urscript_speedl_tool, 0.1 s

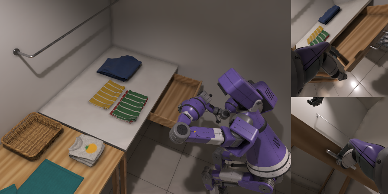R 469 1292 1262, -76 55 36, -50 -84 24, 0, tips 15 43 122, 21 53 124, 5 51 123, -12 57 121. L 346 1127 1052, 9 99 -6, 73 -11 -68, 70, tips 15 -4 124, 21 -90 126, 4 -89 125, -12 -91 121. Base. Camera 2032, 4 69 72, 100 -5 0

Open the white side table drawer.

speedl(in_tool([-0.001, -0.011, -0.017, 0.00, 0.00, 0.00]), a=5) # right
rq_move(255) # right
set_thumb([0.000, 0.000, 0.000]) # right
set_index([0.000, 0.000, 0.000]) # right
set_middle([0.000, 0.000, 0.000]) # right
set_ring([0.000, 0.000, 0.000]) # right
speedl(in_tool([0.000, 0.000, 0.000, 0.00, 0.00, 0.00]), a=5) # left
rq_move(70) # left
set_thumb([0.000, 0.000, 0.000]) # left
set_index([0.000, 0.000, 0.000]) # left
set_middle([0.000, 0.000, 0.000]) # left
set_ring([0.000, 0.000, 0.000]) # left
set_base([0.000, 0.000, 0.00])
